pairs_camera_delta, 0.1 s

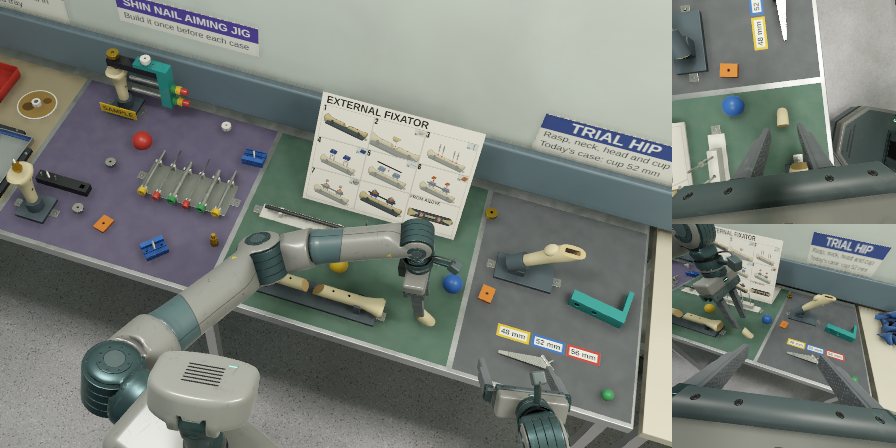R 367 298 1515, 4 -28 96, 99 12 -1, 128. L 202 184 1752, 13 59 80, -27 79 -54, 48. Base. Camera 1635, 6 -55 -83

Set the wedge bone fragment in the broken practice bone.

R: position x=+0 y=+0 z=+0 rotation rx=+0.1 ry=+0.0 rz=+0.0 | L: position x=+20 y=+13 z=+14 rotation rx=+0.6 ry=-1.8 rz=+3.1
